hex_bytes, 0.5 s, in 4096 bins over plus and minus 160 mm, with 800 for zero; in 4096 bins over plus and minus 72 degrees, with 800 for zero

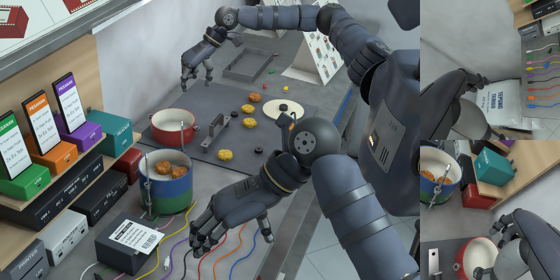R -30 741 1391, -2 100 5, -89 0 -46, 40, tips 15 9 124, 15 85 125, 6 43 74, -10 40 66, -22 39 60. L 49 598 598, 0 100 0, 100 0 9, 96, tips 15 12 123, 21 -106 124, 4 -106 125, -13 -107 122, -28 -104 102. Base. Camera 973, 1 56 83, 100 -2 0

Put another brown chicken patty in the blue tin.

83C271A037FD8FF7CC94C800800800800800800800800800800800800800800800800800800800800800000800800800800800800800800800800800800800800800800800800
